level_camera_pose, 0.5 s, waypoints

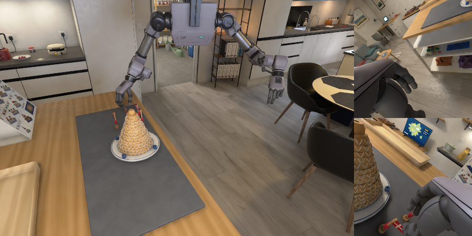R -291 574 1073, 7 99 -12, -75 -3 -66, 22, tips 15 28 124, 22 66 126, 5 65 125, -11 40 66, -27 38 59. L 549 548 1100, 0 100 0, 31 0 95, 42, tips 15 -19 124, 23 -76 125, 5 -75 125, -11 -40 66, -27 -38 59. Base. Camera 1583, 0 53 85, 100 -1 0
R427644518507599488425497434022t500500500i500500500m500500500r500500500l500500500 L637637525500600500531500595042t500500500i500500500m500500500r500500500l500500500 B500500500

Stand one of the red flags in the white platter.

R428657517506599488423497436022 Lm500501500l500500499
